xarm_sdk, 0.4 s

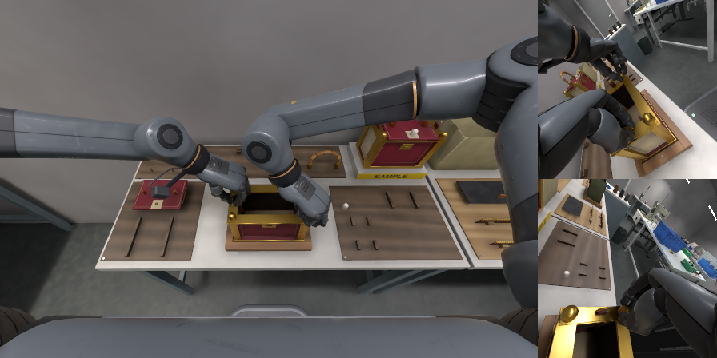R 353 -90 932, 0 0 -100, -55 -83 0, 11, tips 16 32 123, 25 60 124, 6 59 124, -14 43 56. L 393 87 927, 1 0 -100, 0 100 0, 0, tips 16 -37 123, 24 -52 124, 6 -53 124, -14 -43 56. Base. Head 0 55. Camera 121 1 1405, 57 0 -82, 0 -100 0
right.set_servo_cartesian([352.7, -90.2, 932.2, 179.9, 0.1, -33.5])
right.set_gripper_position(95)
right.move_thumb(15.9, 32.3, 122.8)
right.move_index(24.7, 60.0, 124.1)
right.move_middle(5.6, 59.0, 123.8)
right.move_ring(-13.6, 42.7, 56.2)
left.set_servo_cartesian([392.5, 87.4, 926.7, -179.7, 0.3, -179.9])
left.set_gripper_position(0)
left.move_thumb(16.3, -37.5, 122.5)
left.move_index(24.0, -52.4, 123.7)
left.move_middle(5.6, -53.3, 124.2)
left.move_ring(-13.6, -43.2, 56.0)
base.move(0.0, 0.0, 0.0)
head.move(0.0, 55.0)

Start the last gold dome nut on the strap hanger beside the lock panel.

right.set_servo_cartesian([353.9, -92.8, 930.1, 180.0, 0.0, -83.6])
right.set_gripper_position(0)
right.move_thumb(18.3, 49.5, 116.9)
right.move_index(23.7, 51.4, 121.2)
right.move_middle(5.6, 52.0, 120.9)
right.move_ring(-13.4, 42.5, 56.4)
left.set_servo_cartesian([393.9, 88.4, 921.8, -179.9, 0.1, -179.7])
left.move_thumb(23.8, -74.4, 102.5)
left.move_index(22.0, -30.7, 111.8)
left.move_middle(5.6, -34.7, 113.9)
left.move_ring(-13.5, -43.2, 56.0)
head.move(0.1, 55.0)
